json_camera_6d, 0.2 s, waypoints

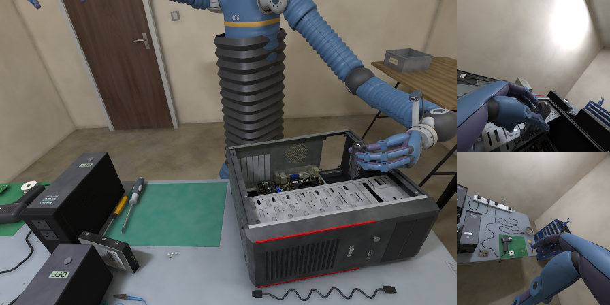R -557 -501 804, 10 83 55, -76 42 -50, 116, tips 15 -27 139, 23 111 142, 6 111 142, -11 112 137. L 317 2 594, -94 16 29, 18 -49 85, 28, tips 14 -22 145, 24 -66 142, 6 -65 142, -9 -36 58. Camera 598, -9 -83 -55
{"right": {"position": [-0.557, -0.501, 0.804], "rotation": [0.644, 0.372, -0.669, -0.759, 0.420, -0.497], "gripper": 0.116, "thumb": [0.015, -0.027, 0.139], "index": [0.023, 0.111, 0.142], "middle": [0.006, 0.111, 0.142], "ring": [-0.011, 0.112, 0.137]}, "left": {"position": [0.317, 0.002, 0.594], "rotation": [-0.283, -0.856, -0.433, 0.180, -0.491, 0.852], "gripper": 0.028, "thumb": [0.014, -0.022, 0.145], "index": [0.024, -0.066, 0.142], "middle": [0.006, -0.065, 0.142], "ring": [-0.009, -0.036, 0.058]}}

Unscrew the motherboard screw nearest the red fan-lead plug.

{"right": {"position": [-0.557, -0.502, 0.805], "rotation": [0.643, 0.371, -0.670, -0.760, 0.420, -0.497], "gripper": 0.116, "thumb": [0.015, -0.027, 0.139], "index": [0.023, 0.111, 0.142], "middle": [0.006, 0.111, 0.142], "ring": [-0.011, 0.111, 0.137]}, "left": {"position": [0.318, 0.002, 0.596], "rotation": [-0.283, -0.856, -0.433, 0.179, -0.491, 0.853], "gripper": 0.014, "thumb": [0.015, -0.043, 0.144], "index": [0.022, -0.053, 0.138], "middle": [0.006, -0.052, 0.137], "ring": [-0.009, -0.036, 0.058]}}
